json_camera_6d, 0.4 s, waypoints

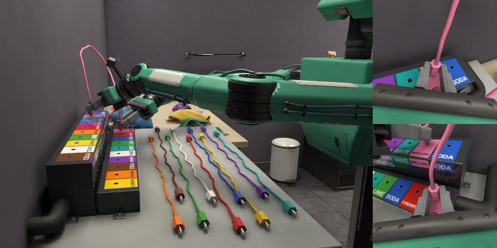R -223 -4 1112, -70 58 -42, -62 -19 76, 19. L -299 -53 1027, -84 39 37, 31 -22 93, 20. Base. Camera 335, 0 -97 -23
{"right": {"position": [-0.223, -0.004, 1.112], "rotation": [-0.366, -0.792, -0.489, -0.618, -0.186, 0.764], "gripper": 0.019}, "left": {"position": [-0.299, -0.053, 1.027], "rotation": [-0.438, -0.897, -0.065, 0.308, -0.218, 0.926], "gripper": 0.020}, "base": [0.000, 0.000, 0.000]}

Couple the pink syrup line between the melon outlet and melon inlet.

{"right": {"position": [-0.222, 0.013, 1.116], "rotation": [-0.371, -0.788, -0.492, -0.617, -0.187, 0.764], "gripper": 0.000}, "left": {"position": [-0.299, -0.035, 1.032], "rotation": [-0.446, -0.893, -0.064, 0.309, -0.220, 0.925], "gripper": 0.000}, "base": [0.000, 0.000, 0.000]}
